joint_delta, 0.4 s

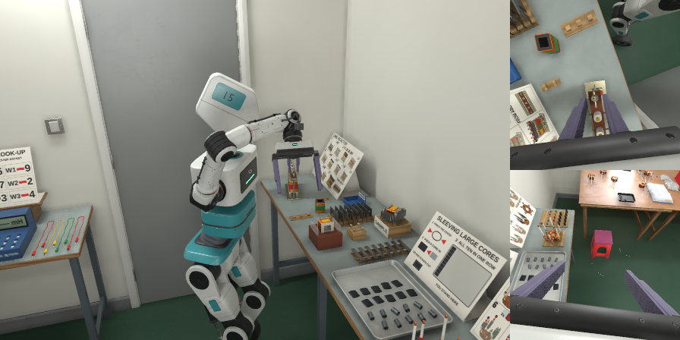R joints 153 24 -117 95 109 -113 114, 429 -257 466, 27 -58 -77, -91 -42 0, 128. L joints 86 122 -76 117 97 -98 -75, 195 554 182, 0 0 -100, -95 -33 0, 34. Torso joints 355. Base. Camera 728 -1478 1060, -33 86 -38, 94 33 -5

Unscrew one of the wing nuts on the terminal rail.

L492506458506481545501500 B500500500
